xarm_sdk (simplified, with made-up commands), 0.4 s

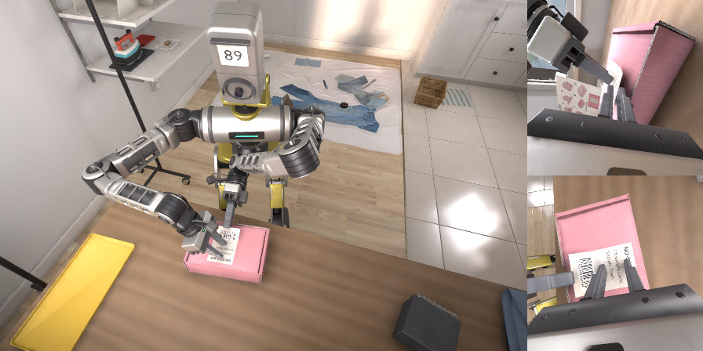R 437 -80 89, 11 49 -86, 98 -19 2, 32. L 357 -63 92, 92 -18 -34, -34 6 -94, 8. Base. Camera 803 41 850, -65 1 -76, 2 100 0
right.set_servo_cartesian([437.0, -80.3, 89.2, 178.8, -30.3, 79.8])
right.set_gripper_position(244)
left.set_servo_cartesian([357.3, -63.3, 91.6, -110.1, -0.1, -101.2])
left.set_gripper_position(63)
base.move(0.0, 0.0, 0.0)

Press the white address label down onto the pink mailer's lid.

right.set_servo_cartesian([437.8, -78.0, 78.7, 178.4, -29.9, 79.8])
right.set_gripper_position(241)
left.set_servo_cartesian([349.3, -36.3, 125.5, -123.5, -2.6, -101.2])
left.set_gripper_position(236)
base.move(0.0, 0.1, 0.0)
